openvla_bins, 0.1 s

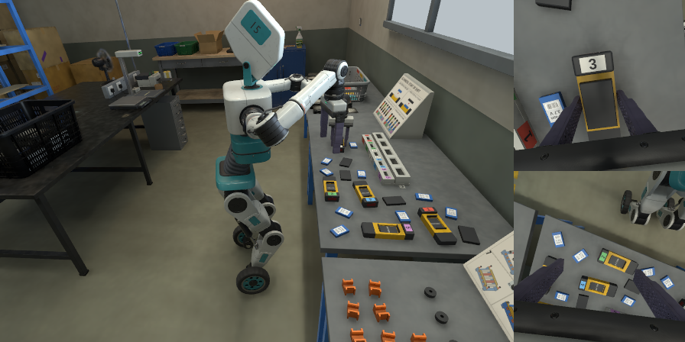R 271 -110 1044, 6 85 53, -12 -52 85, 128. L 477 -158 1631, 6 85 53, -97 -7 22, 63. Base. Camera 1595, -6 -85 -53

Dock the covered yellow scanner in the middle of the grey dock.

128 128 128 128 128 128 255 128 128 128 128 128 128 95 128 128 128
